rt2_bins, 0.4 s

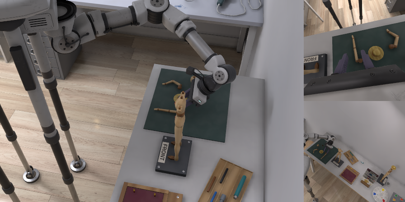R 639 -202 72, -59 25 -77, 38 92 0, 40. Base. Camera 342 -1086 1098, 14 66 -74, 98 -21 -1

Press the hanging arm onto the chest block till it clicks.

0 123 130 121 128 128 128 188 128 128 128
